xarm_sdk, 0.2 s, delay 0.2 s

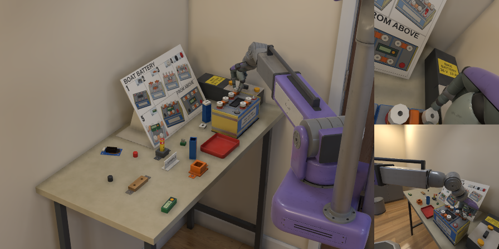R 554 -581 136, 0 1 -100, 83 -56 0, 3, tips 14 30 122, 16 63 122, 7 32 76, -8 28 69, -16 31 59. Base. Camera -220 1504 1245, 37 -78 -50, -90 -44 0
arm.set_servo_cartesian([553.6, -581.2, 135.5, -179.8, -0.6, 55.8])
arm.set_gripper_position(24)
arm.move_thumb(14.5, 30.0, 122.0)
arm.move_index(16.0, 63.4, 122.4)
arm.move_middle(6.6, 32.0, 75.8)
arm.move_ring(-8.0, 28.4, 68.9)
arm.move_little(-16.1, 30.6, 59.0)
base.move(0.0, 0.0, 0.0)

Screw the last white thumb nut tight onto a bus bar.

arm.set_servo_cartesian([553.9, -581.0, 135.5, -180.5, 0.1, 4.9])
arm.set_gripper_position(0)
arm.move_thumb(17.7, 45.0, 117.1)
arm.move_index(17.7, 49.9, 119.5)
arm.move_middle(6.6, 32.0, 71.8)
arm.move_ring(-8.0, 28.4, 64.9)
arm.move_little(-16.1, 30.5, 57.0)
base.move(-0.1, 0.0, 0.0)
